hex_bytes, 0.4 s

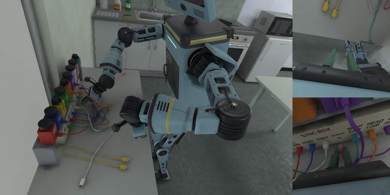R -294 752 855, -67 74 -9, -11 1 99, 15. L 59 598 521, 26 91 33, -21 -29 94, 34. Base. Camera 798, 8 62 78, 99 -13 0

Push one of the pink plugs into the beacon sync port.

8D68068A67DB8377E0FFF800800800800800800B0E800800800
